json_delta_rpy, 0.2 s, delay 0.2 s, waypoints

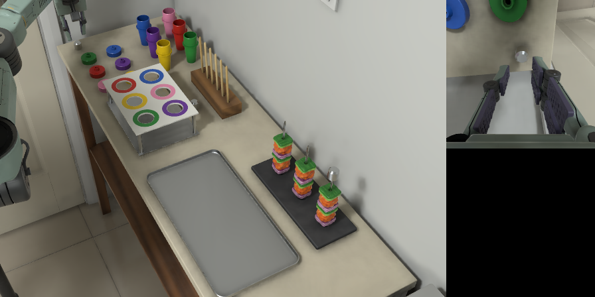R 440 722 66, -1 24 -97, -100 -7 0, 33. Base. Camera 421 -857 1049, 21 68 -70, 95 -30 -1

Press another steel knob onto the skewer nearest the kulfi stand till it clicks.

{"arm": {"position": {"x": -0.1, "y": -0.9, "z": -1.2}, "rotation": {"roll": -0.2, "pitch": 0.0, "yaw": 0.2}}, "base": {"forward": -0.1, "left": 0.1, "turn_left": 0.0}}
